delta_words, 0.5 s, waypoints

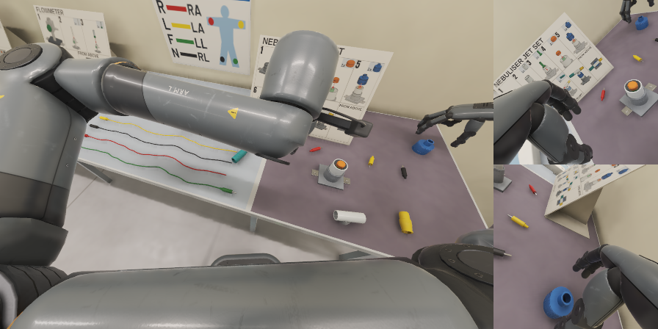R 650 405 397, 1 100 -1, -73 1 68, 83, tips 17 -3 124, 28 96 125, 6 96 125, -13 40 67. L 123 292 275, 0 100 2, -48 2 -88, 50, tips 17 -13 124, 27 -80 125, 6 -80 125, -13 -40 66. Base. Camera 482, 0 82 57, 100 0 0

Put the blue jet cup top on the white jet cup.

R left 1 down 46 away 1 tipaway 0 close 11t500505500i500493500m500494500r500500499 L right 0 open 1t500500500i500500500r500500499 B500500500
